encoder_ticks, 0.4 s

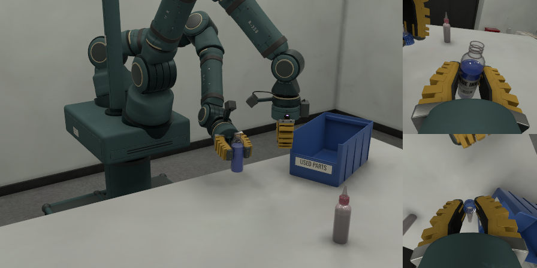R joints 88 9 23 113 -18 41 -19, 213 -595 133, 0 0 -100, 59 81 0, 17. L joints -52 86 32 91 147 36 -22, 116 -528 102, -24 -95 -18, -97 24 0, 29. Torso joints 8. Camera -581 -1469 584, 50 80 -35, 85 -53 -1
3054,2147,2313,3336,1848,2520,1837,17,1459,3025,2409,3086,3716,2457,1794,29,8

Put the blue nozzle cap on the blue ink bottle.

3101,2045,2326,3346,1936,2594,1211,13,1458,3024,2409,3086,3717,2457,1793,5,8
